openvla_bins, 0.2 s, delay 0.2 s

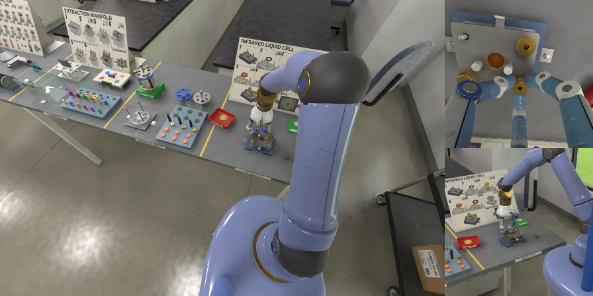R 157 -78 799, -1 53 85, -75 -56 34, 14, tips 0 -13 146, 13 8 147, -13 8 146. Base. Camera 702, 0 -53 -85

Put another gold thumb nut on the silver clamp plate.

128 128 128 128 128 128 42 128 126 128 130 130 127 126 130 127 128 128 128
